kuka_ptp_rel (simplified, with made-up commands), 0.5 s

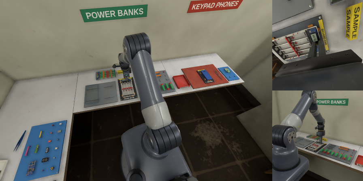R joints -3 60 68 0 52 -81, 605 26 817, 0 0 -100, 99 -11 0, 10. Torso joints 512. Base. Camera 9 132 1525, 53 -17 -83, -31 -95 0

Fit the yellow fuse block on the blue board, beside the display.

PTP_REL {A1 0.01, A2 0.00, A3 0.28, A4 0.00, A5 -0.29, A6 -0.01}
GRIP(0.0)
